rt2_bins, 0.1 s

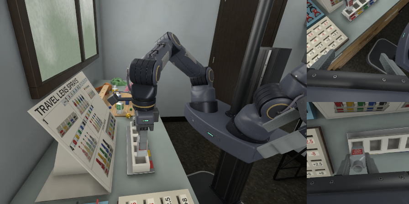R 536 122 108, 0 0 -100, -22 -97 0, 33. L 337 354 236, 29 -52 -81, -87 -48 0, 110. Base. Camera 678 508 410, -38 -85 -37, -92 39 6

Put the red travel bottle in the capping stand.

0 128 128 127 128 128 128 199 128 128 128 128 128 128 0 128 128 128
